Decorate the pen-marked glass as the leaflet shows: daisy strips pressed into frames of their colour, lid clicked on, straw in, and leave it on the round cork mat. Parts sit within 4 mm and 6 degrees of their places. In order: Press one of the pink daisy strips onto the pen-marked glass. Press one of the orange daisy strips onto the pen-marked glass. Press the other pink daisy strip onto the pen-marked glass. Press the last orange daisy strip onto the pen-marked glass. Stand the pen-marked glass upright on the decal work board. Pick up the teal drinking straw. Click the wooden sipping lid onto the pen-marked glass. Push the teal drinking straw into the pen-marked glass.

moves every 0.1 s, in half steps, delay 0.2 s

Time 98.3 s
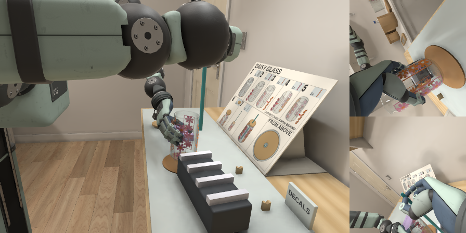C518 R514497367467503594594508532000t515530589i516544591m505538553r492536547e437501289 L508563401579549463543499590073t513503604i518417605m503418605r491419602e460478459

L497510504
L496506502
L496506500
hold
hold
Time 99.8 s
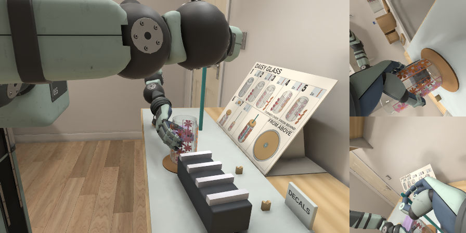C518 R514497367467503595594508532000t515530589i516544591m505538553r492536547e437501289 L507566401580547462543500590078t512506604i518415604m503416605r490417602e463482460

Lt501503500i500498500
Lr499498500
hold
L495496503
L477486511
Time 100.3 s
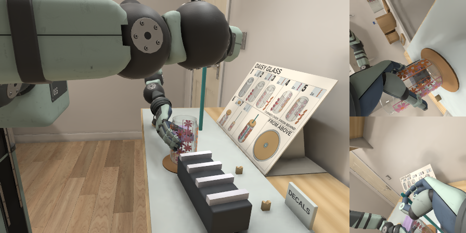C518 R514497367467503594594508532000t515530589i516544591m505538553r492536547e437501289 L507566401580547462543500590081t513512603i518410604m503411605r490409602e463482460

L457474522
L448472531498498501500r500501500
L451476532497494504500
L458484533498488510500
L466490536496484515500
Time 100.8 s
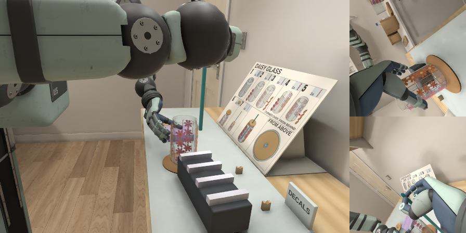C518 R514497367467503594594508532000t515530589i516544591m505538553r492536547e437501289 L499562406580547463542501591081t513511603i518410604m503410605r489410602e460477463

L471496538493480519500
L476500542492476521500
L479502545493474523500
L484502545493472523500
L486502544493472523500
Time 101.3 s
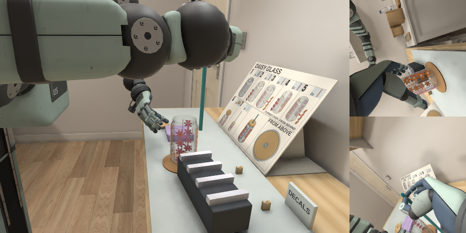C518 R514497367467503594594508532000t515530589i516544591m505538553r492536547e437501289 L491561416577558474524511597081t513511603i518410604m503410605r489410602e456472469

L487504544493472523500
L493504545493472523500
L493502545493474523500
L494502547493474523500
L495504546493472523500
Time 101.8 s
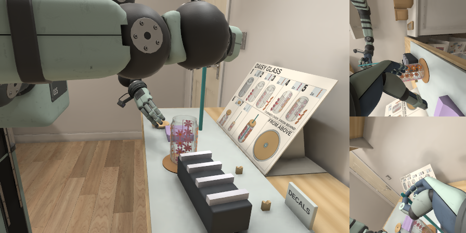C518 R514497367467503594594508532000t515530589i516544591m505538553r492536547e437501289 L488562429567573489495519598081t513511603i518410604m503410605r489410602e452468474

L499504545493472523500
L500504547493472523500e485482487
L500504547493474523500
L500506547493474523500
L503506547493472523500
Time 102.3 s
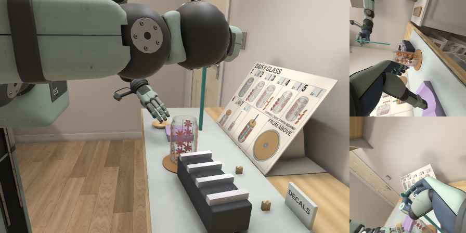C518 R514497367467503594594508532000t515530589i516544591m505538553r492536547e437501289 L487564441551586499466521592081t513511603i518410604m503410605r489410602e447464475

L503508547493472523500
L503508547493472523500
L501510548493474523500
L501510548493474523500
L501512548493472523500
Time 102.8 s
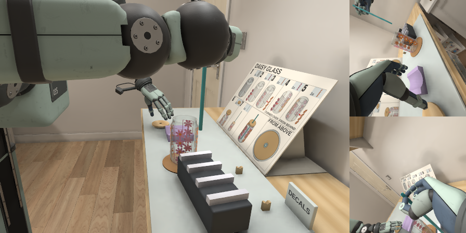C518 R514497367467503595594508532000t515530589i516544591m505538553r492536547e437501289 L488566453531595504440517578081t513511603i518410604m503410605r489410602e444461474

L503512547493472523500
L501514548493472523500
L500516547493472523500
L499516545493476523500
L498510529495484513500
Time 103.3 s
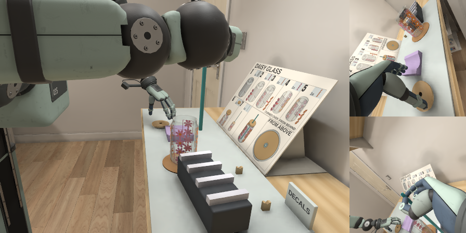C518 R514497367467503595594508532000t515530589i516544591m505538553r492536547e437501289 L488570466509600502420506559081t513511603i518410604m503410605r489410602e444461474

hold
L496500502500500500500
hold
Rt500505499i501494496
L498502501500502500500t500497501i500502501m500502500r500503500
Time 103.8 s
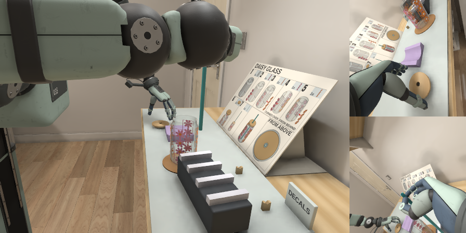C518 R514497367467503594594508532000t515530589i516544591m505538553r492536547e437501289 L488572471500600500414500551081t513511603i518410604m503410605r489410602e445462476

L499510503500512500500i500503501m500503500
L497520504500524500500
L498526505500524500500
L498526505500516500500
L498522501499508498500
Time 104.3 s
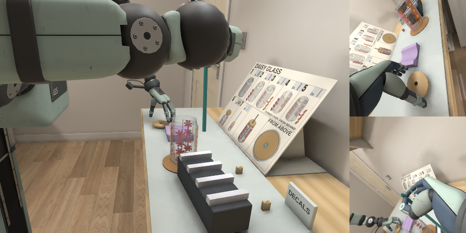C518 R514497367467503595594508532000t514529590i516544591m505538553r492536547e437501289 L488575471500600500421500561081t513508604i518413605m503413605r489413602e447464478

L498518501499504498500
L498510501500502500500
hold
hold
L496500502t500497500i500502500m500502500r500503500
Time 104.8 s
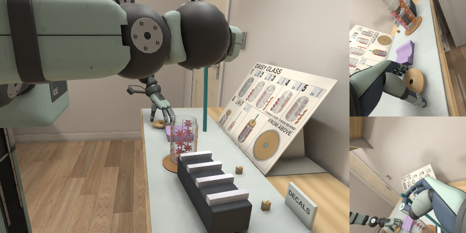C518 R514497367467503595594508532000t514529590i516544591m505538553r492536547e437501289 L488580471500600500425500566081t513508604i518413605m503413605r489413602e451469482

Lt500494500i500506500m500505500r500506500
Lt500491500i500509500m500508500r500509500
Lt499489500i500510500m500510500r500511500
Lt499494500i500505500m500511500r500506500
Li500502500m500499500r500504500
Lt501489501i500505501m500499500
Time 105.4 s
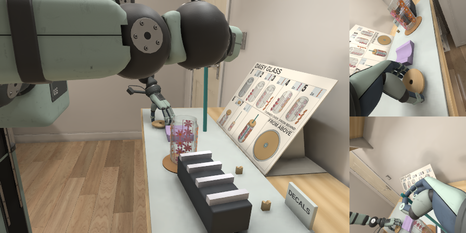C518 R514497367467503595594508532000t514529590i516544591m505538553r492536547e437501289 L488580471500600500424500566065t513500604i518422605m503422605r489424602e451469481

Lt501482501i500509501m500501500
L498496501t502481500i499511501m500504500
L501476493i499513500m500506499r500501500
L504454485500502500500t501483499r500502500
L508438470500504500500
L510432455500504500500t500482499m501505500
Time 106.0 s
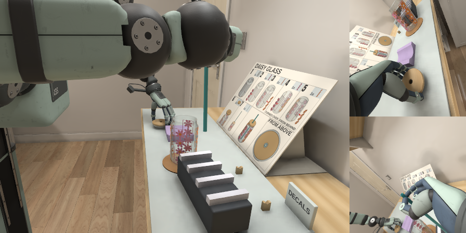C518 R514497368467503594594508532000t514529590i516544591m505538553r492536547e437501289 L488577470500600500425500566063t513497605i518422605m503421605r489426602e450468480

L515430442500504500500r500503500e467462436
L521430432500506500500
L522432425500506500500
L522438421500506500500m500505500r500501500
L522444416499506498500
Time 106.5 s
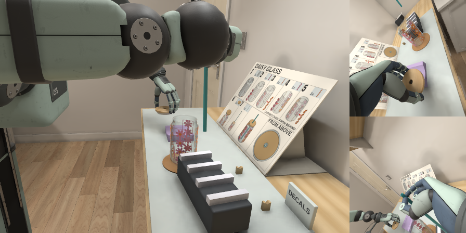C518 R514497367467503594594508532000t514529590i516544591m505538553r492536547e437501289 L493559455500600500428500569063t513498605i518422605m503422605r489427602e441457466

L522450412499508498500e478488473
L523456409498508501500e485492496
L527460408498506501500e495498503
Rt501506497 L526468406500506500500e506504495
L525474404499506498500e515510490
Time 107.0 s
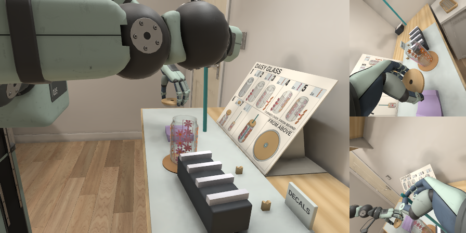C518 R514497367467503594594508532000t514529590i516544591m505538553r492536547e437501289 L500545431500600500432500573063t513498605i518422605m503422605r489427602e433452456

L522486406499506498500e527516492
L521494413499506498500e532522489
L519506429e536526492
L515512447500504500500e534526488
L506510471e522516490
